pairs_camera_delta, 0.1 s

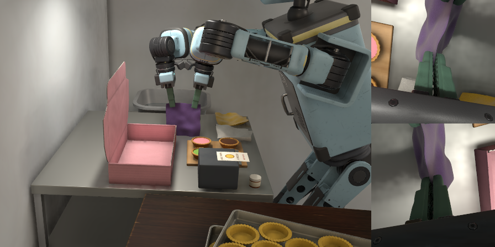R -49 -74 1531, 16 94 31, -3 32 -95, 3. L 33 -69 1526, -22 93 30, 3 -31 95, 4. Base. Camera 580, 3 -94 -35

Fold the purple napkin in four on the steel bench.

R: position x=-1 y=+6 z=+16 rotation rx=-0.6 ry=+0.0 rz=+0.1 grip=+2 | L: position x=-1 y=+5 z=+16 rotation rx=-0.7 ry=+0.1 rz=-0.3 grip=+1
